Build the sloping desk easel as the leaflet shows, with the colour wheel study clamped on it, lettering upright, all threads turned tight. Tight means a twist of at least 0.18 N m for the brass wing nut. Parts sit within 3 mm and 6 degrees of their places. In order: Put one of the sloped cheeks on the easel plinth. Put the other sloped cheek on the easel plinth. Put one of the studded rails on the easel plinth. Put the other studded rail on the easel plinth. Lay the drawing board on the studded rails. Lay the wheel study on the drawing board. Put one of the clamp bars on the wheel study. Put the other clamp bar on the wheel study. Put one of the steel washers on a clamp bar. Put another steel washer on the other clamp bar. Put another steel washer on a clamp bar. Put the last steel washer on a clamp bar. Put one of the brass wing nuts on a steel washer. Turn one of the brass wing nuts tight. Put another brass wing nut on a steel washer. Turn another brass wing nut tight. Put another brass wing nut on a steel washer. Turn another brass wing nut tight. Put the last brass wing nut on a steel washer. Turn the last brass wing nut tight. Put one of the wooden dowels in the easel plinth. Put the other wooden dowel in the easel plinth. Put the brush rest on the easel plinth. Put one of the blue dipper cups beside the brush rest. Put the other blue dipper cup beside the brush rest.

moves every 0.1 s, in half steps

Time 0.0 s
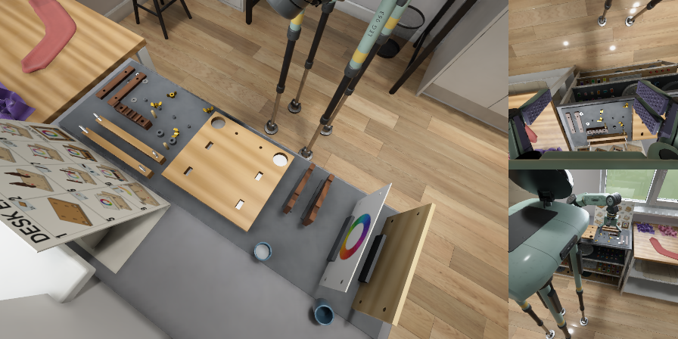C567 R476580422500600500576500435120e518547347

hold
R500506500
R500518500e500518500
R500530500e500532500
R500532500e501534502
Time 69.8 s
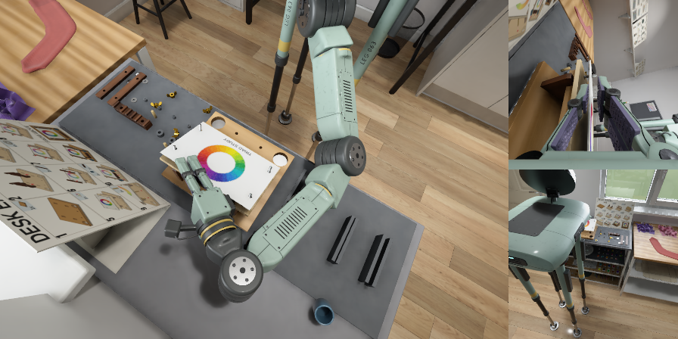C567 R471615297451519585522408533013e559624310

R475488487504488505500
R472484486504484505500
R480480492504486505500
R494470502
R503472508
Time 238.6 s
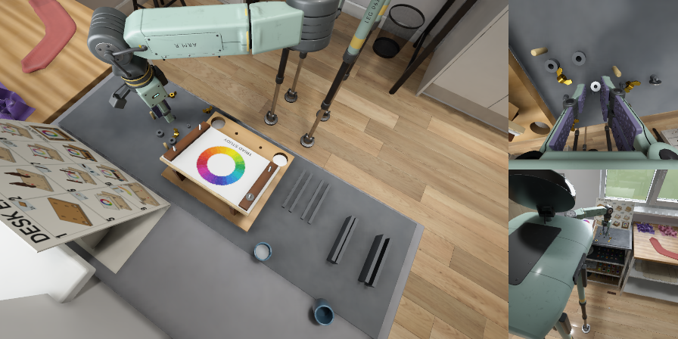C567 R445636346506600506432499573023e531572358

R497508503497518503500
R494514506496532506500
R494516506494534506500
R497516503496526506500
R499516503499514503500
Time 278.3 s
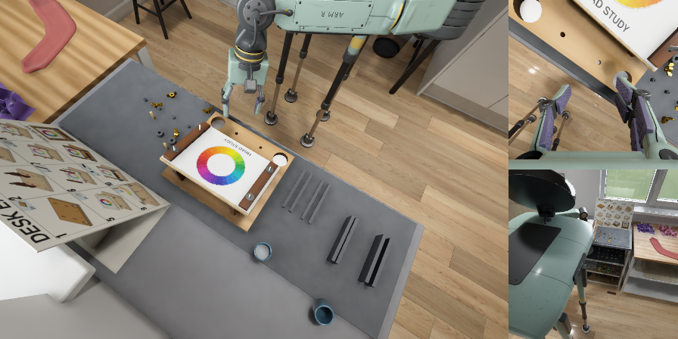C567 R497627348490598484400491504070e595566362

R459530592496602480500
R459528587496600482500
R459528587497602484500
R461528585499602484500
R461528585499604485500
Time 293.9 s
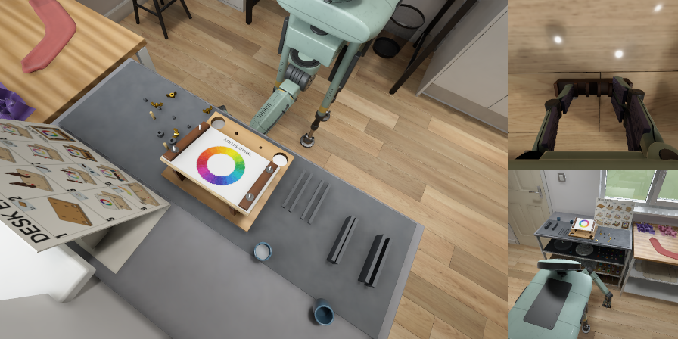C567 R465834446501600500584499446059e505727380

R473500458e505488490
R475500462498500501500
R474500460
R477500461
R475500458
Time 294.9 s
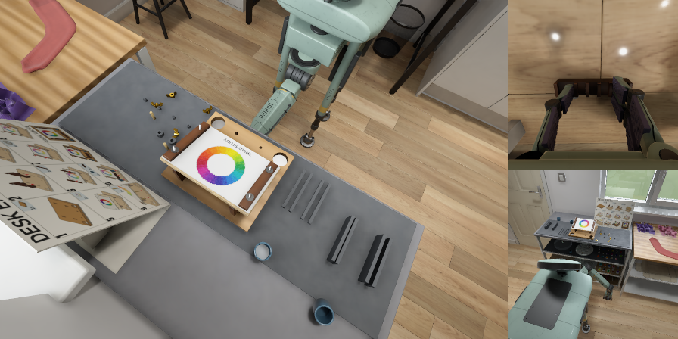C567 R452834425501600500584499446059e506722375

R476500460
R476500460500500500500
R477500461
R479500469
R484500476
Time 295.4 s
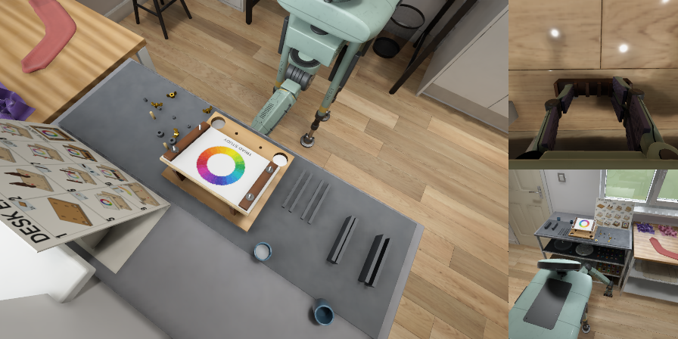C567 R446834416501600500584499446059e507721375

R487500481
R488500483
R492500490
hold
hold
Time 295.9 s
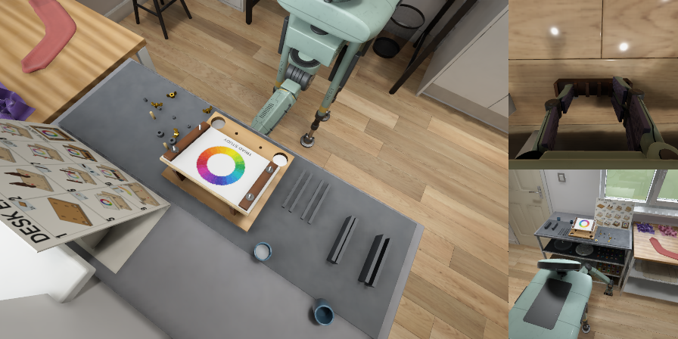C567 R444834413501600500584499446059e507721375

R513498500499500498500
R524496496
R534496487499500498500e527496479
R537498477
R527500472499500498500
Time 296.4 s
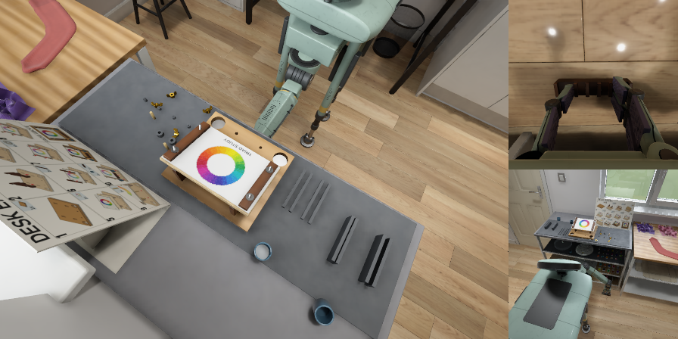C567 R451833410502600499584498446059e511720371

R512498466
R497498465
R488500470
R489500485
R496500493
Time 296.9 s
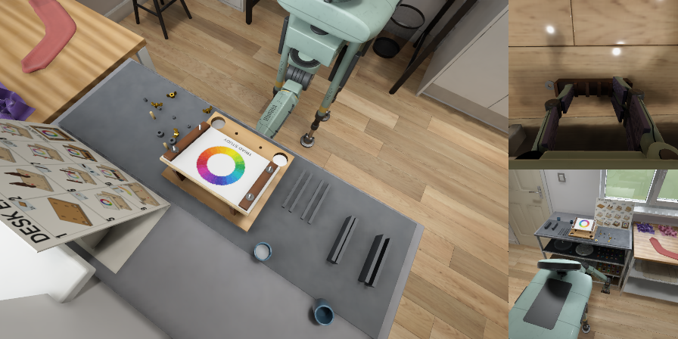C567 R450833403503600499584497446059e513719369

hold
R500500500
hold
R497502503
R493502504
R490502508
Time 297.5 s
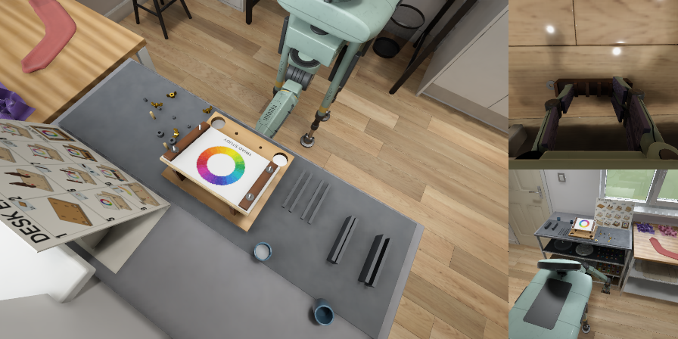C567 R449833404503600499584497446059e512719370

R488500508
R482500510
R473500515
R467500521
R464500525
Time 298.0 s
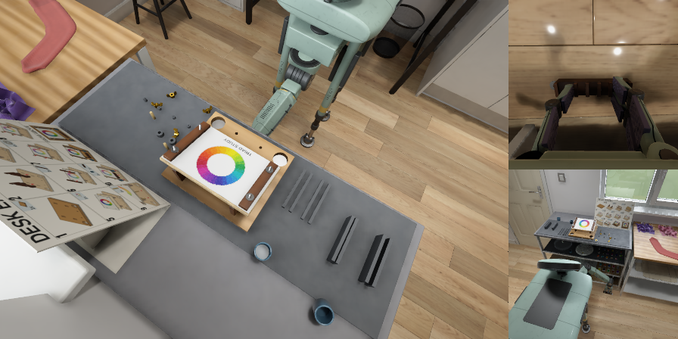C567 R443833408503600499584497446059e508720374

R462500525
R462500525
R461500523
R461500523
R462500525
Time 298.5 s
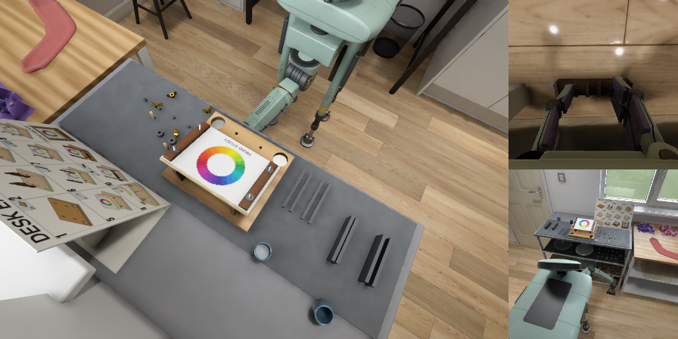C567 R433833414503600499584497446059e500722381

R464500525
R468500519
R475500515
R482500510
R486500509
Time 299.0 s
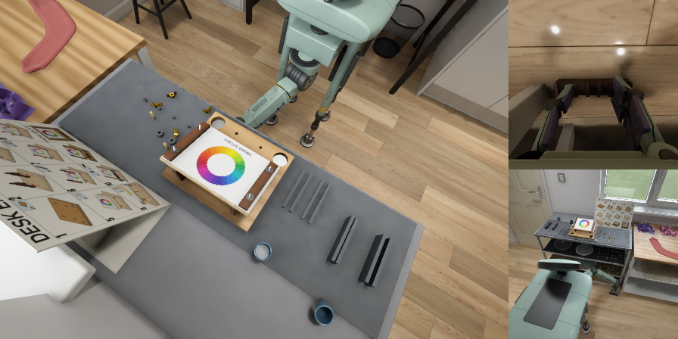C567 R426833418503600499584497446059e494724388

R491500505
R493500504
R495500504
R494500502
hold
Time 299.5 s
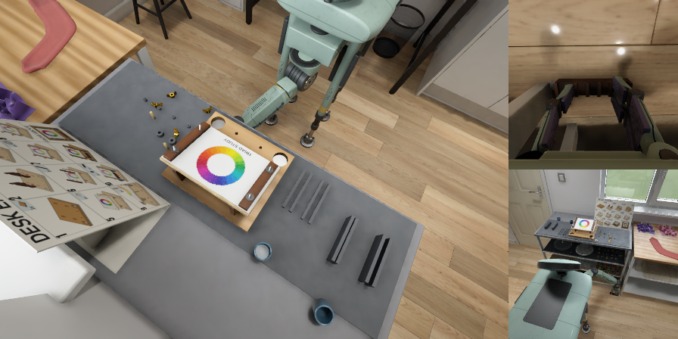C567 R424833419503600499584497446059e493724390

hold
hold
R499498503
R499496503
R498496501
R498494501
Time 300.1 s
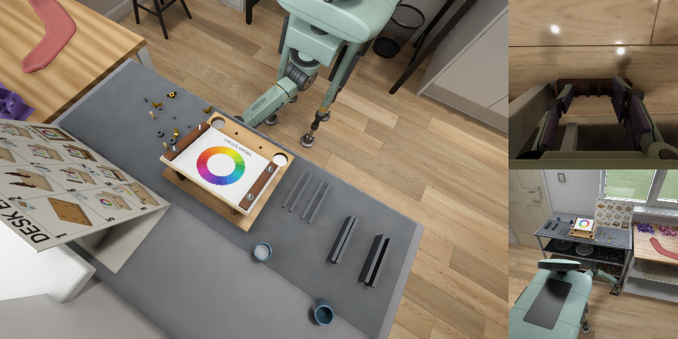C567 R424833419503600498584497446059e493724390

R496494501
R496492501
hold
R496494501
hold
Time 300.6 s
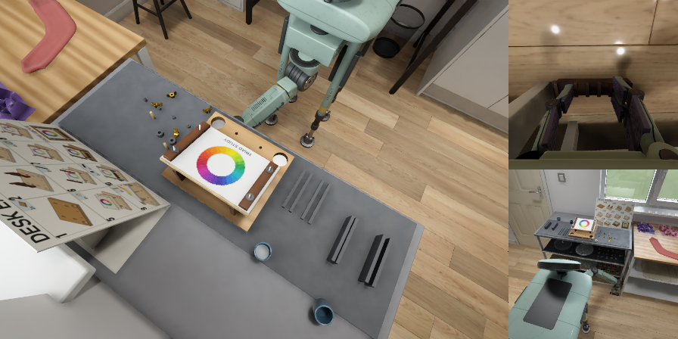C567 R424832419503600499584497446059e493723390

hold
hold
R497498503
R495496504
R493494504
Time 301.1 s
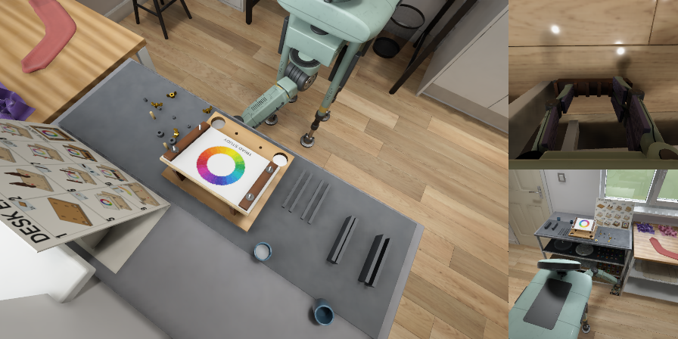C567 R424831419503600499584497446059e493723390

R491496505
R492500507
R492502507
R494506506
R495508504
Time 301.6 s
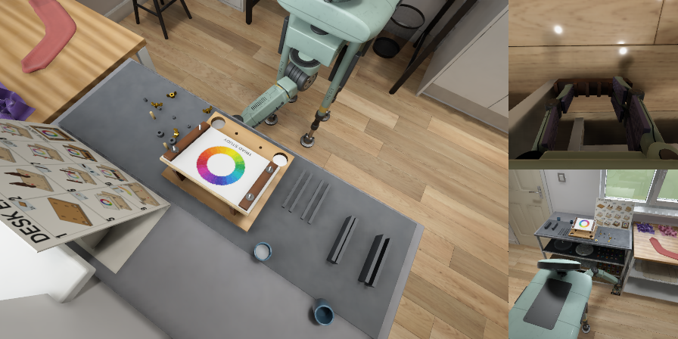C567 R422830421501600500584499446059e492722390

hold
R501510502
R501510502
R499510503
hold
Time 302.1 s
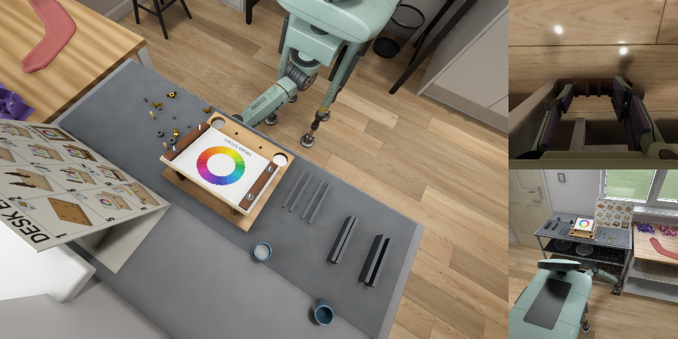C567 R421830421501600500584499446059e492722391

hold
R503510501
R504510499
R506510498
R508510497
R506510494
R504512488
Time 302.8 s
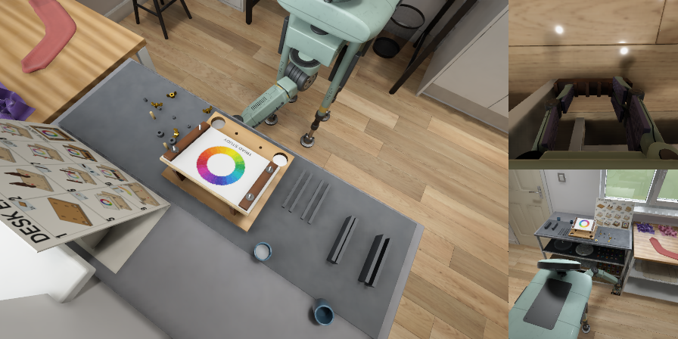C567 R421830421501600500584500445059e492722390

R501512483
R497514480
R495514478
R496516482
R497516484
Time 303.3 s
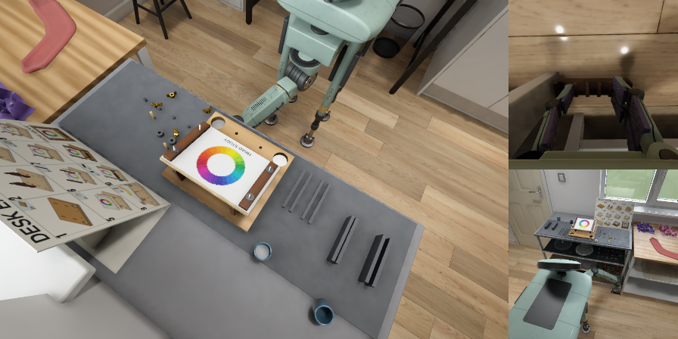C567 R419830417500600501584500445059e493723390

R497518484495498497500
R500520494
R503522495497500499500
R506522498497500497500
hold
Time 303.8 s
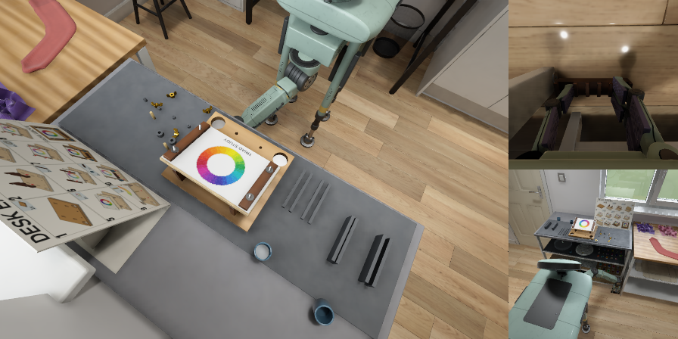C567 R419833415500600501584500446059e493725391

hold
hold
R498500494
R494500489498498501500
R492500490
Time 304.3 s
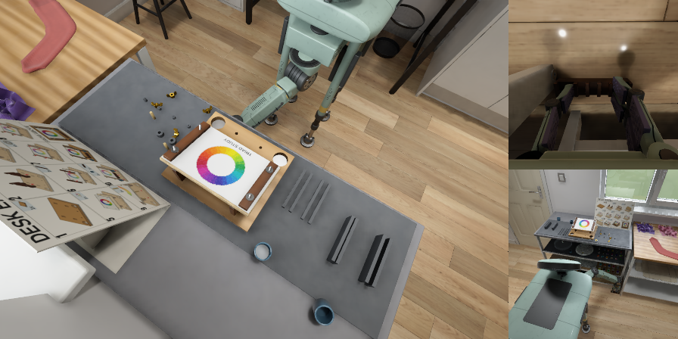C567 R418833414500600499584499446059e492725392

R492500494
R494500500
R495500504499500503500
R497500503
R499500503
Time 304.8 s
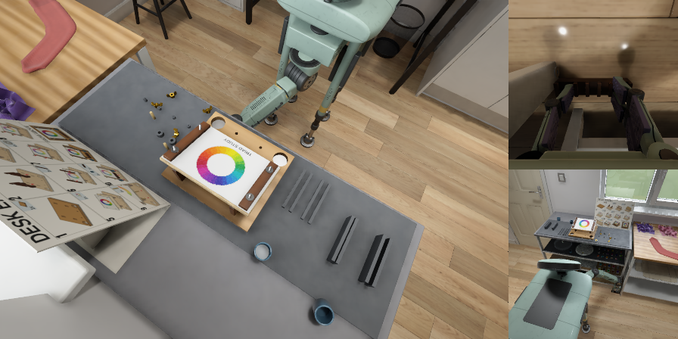C567 R417833414499600499584500447059e491725393

R501500504
hold
R503500503
R503500503
R504500505
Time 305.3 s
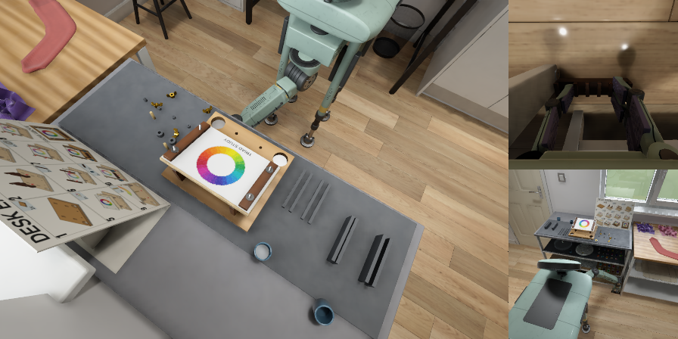C567 R417833415499600499584500446059e492725393

R503500503
R504500505
R502500506
R502500506
R504500505
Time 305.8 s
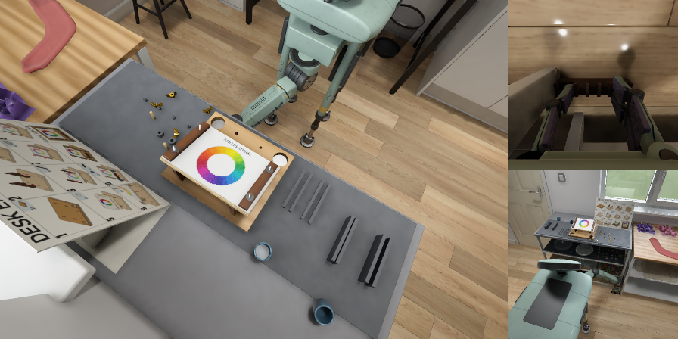C567 R418833416499600499584500447059e492724392

R504500507
R504500505
R504500505
R504500505
R503500508
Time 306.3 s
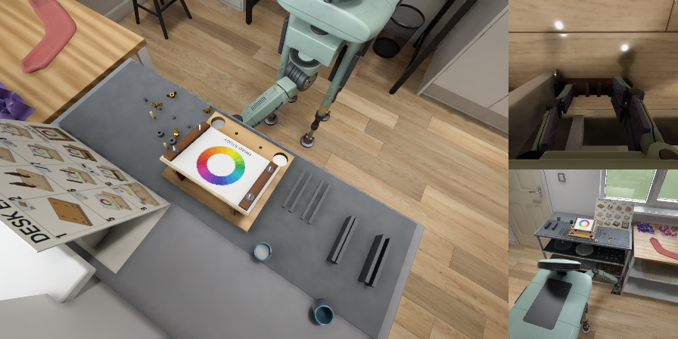C567 R419833418499600499585500447059e492724392

R504500505
R504500505
R504500505
R502500506
R504500505
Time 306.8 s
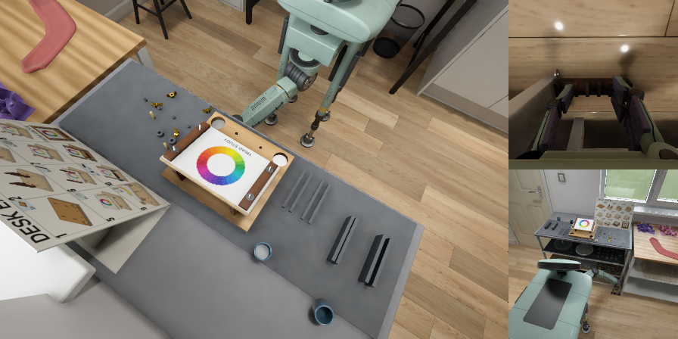C567 R420833419499600499584500447059e492724392

R504500505
R503500503
R501500504
R501500504
R501500504
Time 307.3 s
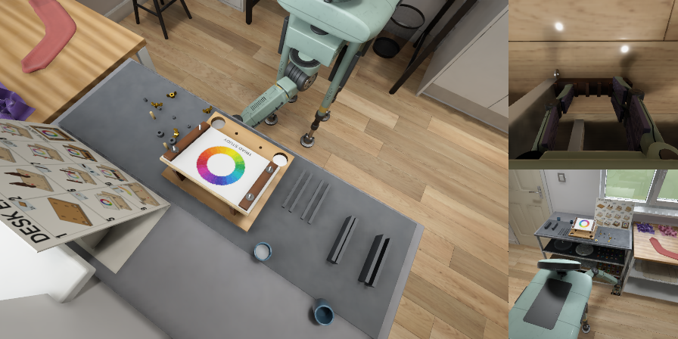C567 R421833420499600499584500447059e492724392

hold
R501500502
R503500501
R503500501
hold
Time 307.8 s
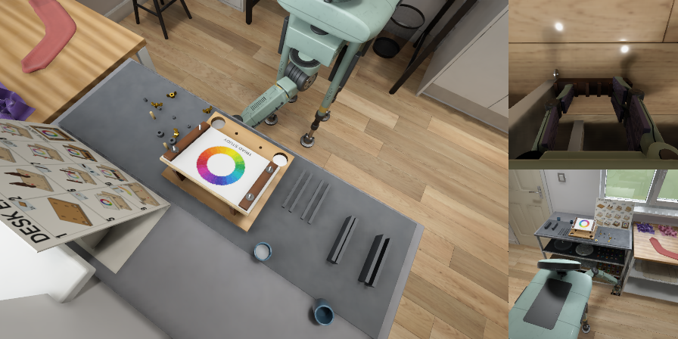C567 R421833420499600499584500446059e492724391

hold
hold
R499500498
R500498494
R504498488
R509496484
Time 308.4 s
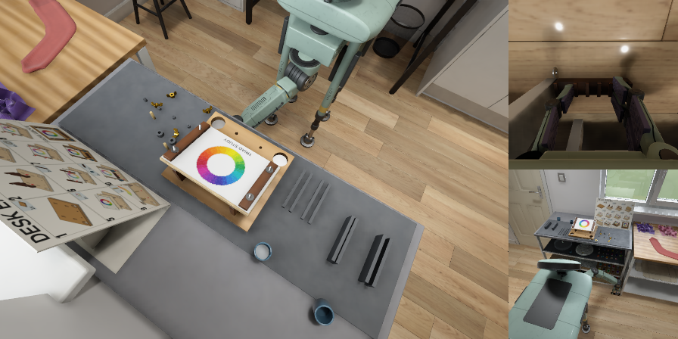C567 R421833419499600499585500447059e493724391

R518490484
R525480485
R534466489
R544456492501500497500
R551450506501498497500e531470454
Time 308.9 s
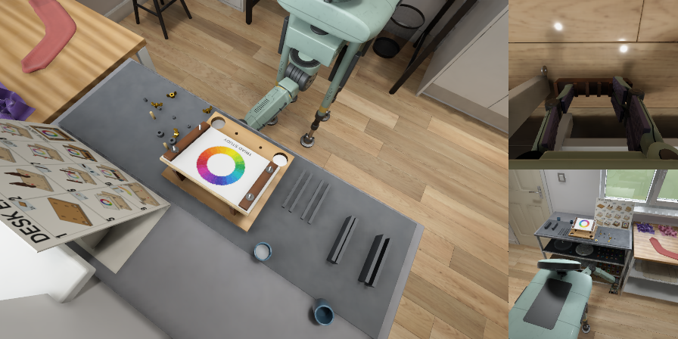C567 R429826416499600499584500446059e498718381

R558454527501496497500
R558464554501496497500
R559472571499494498500
R561478581500494500500
R561480581502494499500
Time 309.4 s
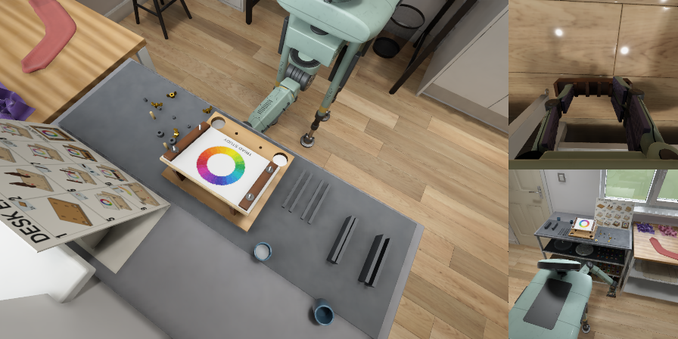C567 R444817430499600499587500450059e502713376

R559480575501494497500
R553482571501494497500
R542486556
R530490540502498499500e499510504
R515494518
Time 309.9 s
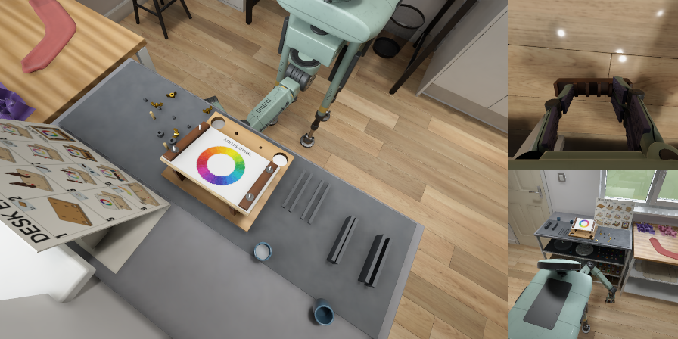C567 R456813446500600500589500454059e500713377

R504498505
hold
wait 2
R500494500
R500488500e498486501
R500480500e499478503
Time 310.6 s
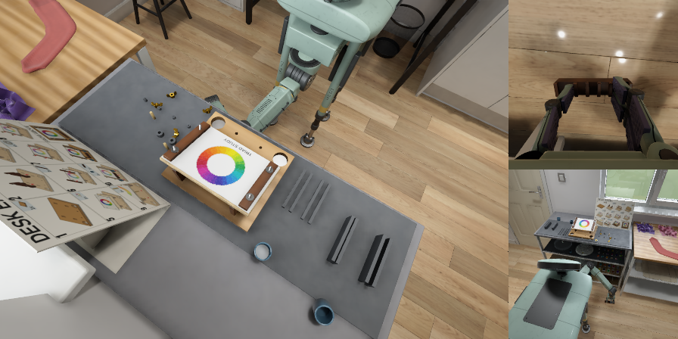C567 R457811447500600500589500454059e500712377

R500472500e499472503
R500468500e500468500
R500462500e500462500
R500454500e500456500
R500448500e500452500
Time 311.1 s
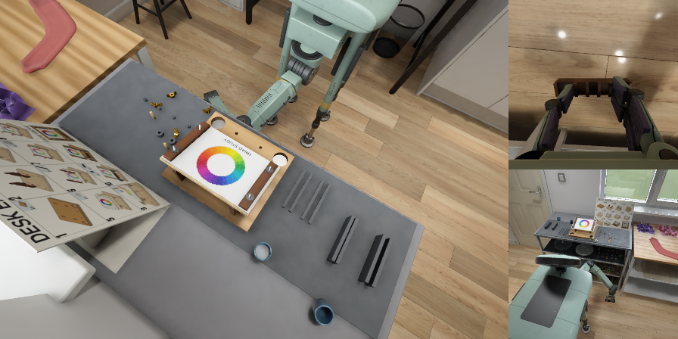C567 R457802447500600500589500454059e500703377

R500448500e499450498
R498448501e499452498
R500460500e500460500
R500460500e500460500
R500462500e500462500
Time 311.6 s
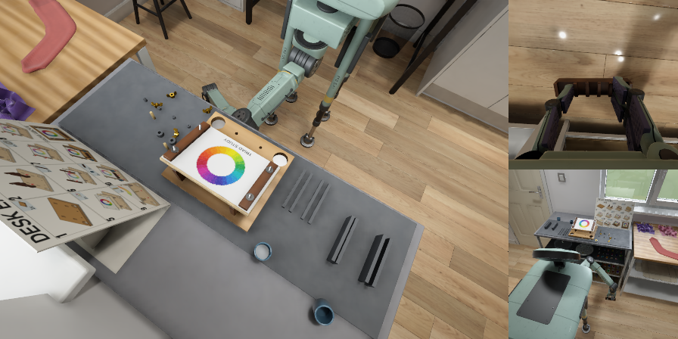C567 R457790447500600500589500454059e500691377

R500462500e500462500
R500460500e500460500
R500458500e500458500
R500460500e500460500
R500462500e500462500
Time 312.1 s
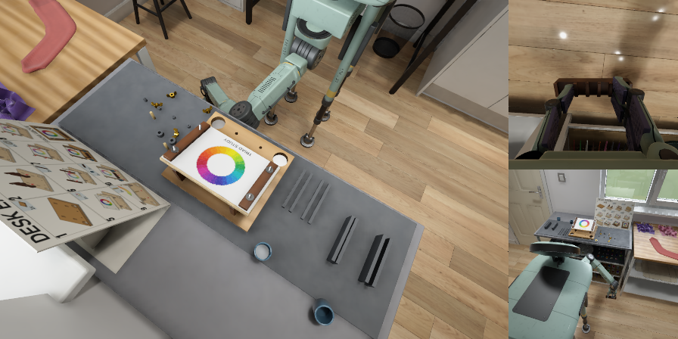C567 R457779447500600500589500454059e500681377

R500462500e500462500
R500464500e500462500
R500462500e500462500
R500460500e500460500
R500460500e500460500
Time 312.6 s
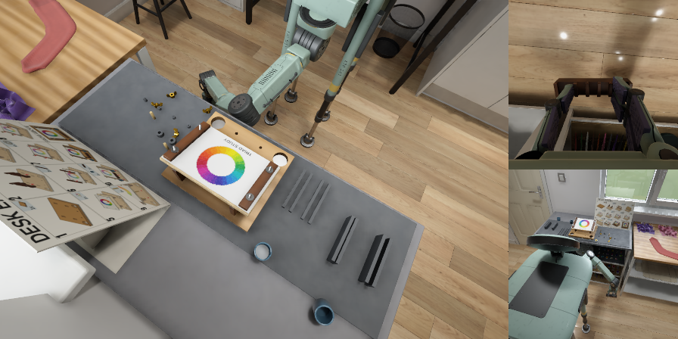C567 R457769447500600500589500454059e500671377

R499460498e500460500
R500462500e500462500
R500462500e500462500
R500460500e500460500
R500458500e500458500
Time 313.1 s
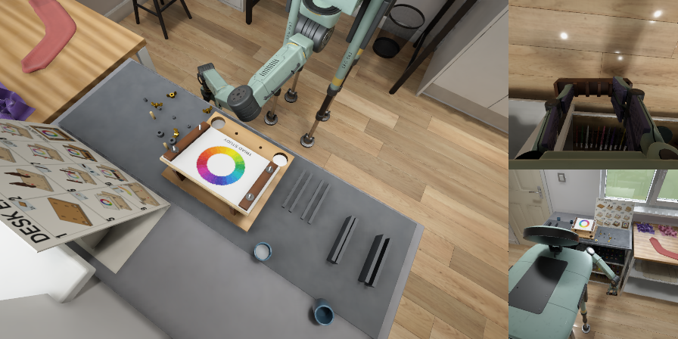C567 R457759447500600500589500454059e500660377

R500460500e500460500
R500462500e501462502
R500460500e501458502
R500454500e500454500
R500452500e500454500
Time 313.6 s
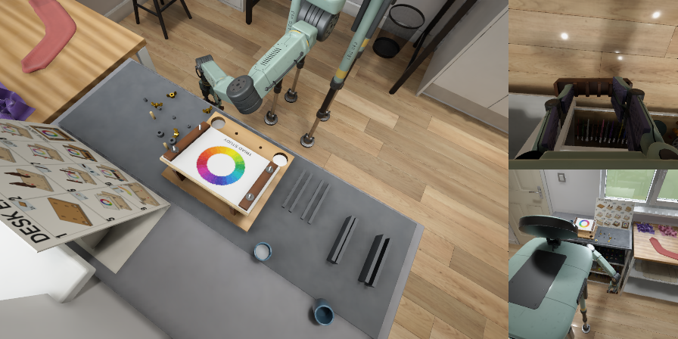C567 R457748447500600500589500454059e500649377

R500452500e500454500
R500454500e498454501
R500460500e498460501
R500466500e500464500
R500464500e501464502
